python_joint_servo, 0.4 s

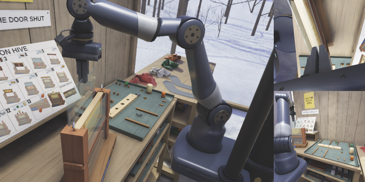R joints -38 37 39 0 104 -71, 477 329 388, 0 0 -100, 94 33 0, 3. Torso joints 556. Base. Camera 80 783 639, 36 -83 -43, -89 -44 9
arm.servo_j([-0.666, 0.649, 0.674, -0.001, 1.817, -1.240])
arm.gripper.move(0.003)
torso.move(0.556)
base.move(0.000, 0.000, 0.000)

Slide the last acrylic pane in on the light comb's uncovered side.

arm.servo_j([-0.665, 0.639, 0.775, -0.001, 1.727, -1.242])
arm.gripper.move(0.000)
